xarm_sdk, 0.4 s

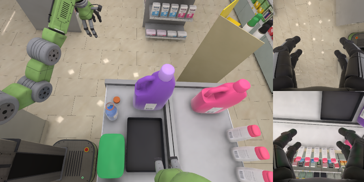R 661 -31 374, 18 -1 -98, -8 100 -3, 95, tips 18 -57 147, 18 54 147, -18 54 147, -18 -54 147. L 351 726 196, 20 12 -97, -13 -98 -15, 93, tips 18 58 151, 18 -51 151, -18 -51 151, -18 51 151. Camera 548 33 799, 7 43 -90, 100 0 7
right.set_servo_cartesian([661.3, -30.5, 373.7, -178.3, 10.0, -175.2])
right.set_gripper_position(642)
right.move_thumb(18.4, -57.4, 146.8)
right.move_index(18.4, 53.9, 146.8)
right.move_middle(-18.4, 53.9, 146.8)
right.move_ring(-18.4, -53.9, 146.8)
left.set_servo_cartesian([351.2, 725.8, 195.6, -171.2, -10.4, -9.2])
left.set_gripper_position(625)
left.move_thumb(18.4, 57.7, 150.6)
left.move_index(18.4, -51.1, 151.5)
left.move_middle(-18.4, -51.1, 151.5)
left.move_ring(-18.4, 51.1, 151.5)

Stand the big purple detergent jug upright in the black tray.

right.set_servo_cartesian([686.6, 22.4, 391.5, -176.6, 21.8, -170.0])
right.set_gripper_position(492)
right.move_thumb(18.4, -46.6, 146.7)
right.move_index(18.4, 33.6, 145.8)
right.move_middle(-18.4, 33.6, 145.8)
right.move_ring(-18.4, -33.7, 145.8)
left.set_servo_cartesian([385.1, 660.9, 197.0, -156.4, -6.0, -38.3])
left.set_gripper_position(834)
left.move_thumb(18.4, 69.7, 146.6)
left.move_index(18.4, -70.1, 146.5)
left.move_middle(-18.4, -70.1, 146.5)
left.move_ring(-18.4, 70.1, 146.5)
